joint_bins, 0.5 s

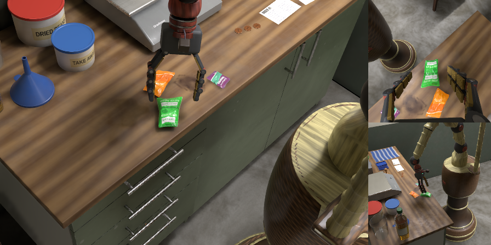R joints -7 17 28 104 27 45 26, 476 142 81, -21 29 -93, 66 75 9, 100. Torso joints 249. Camera -90 768 1032, 40 -48 -78, -71 -70 6

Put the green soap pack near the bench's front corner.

128 142 136 120 137 115 116 151 128
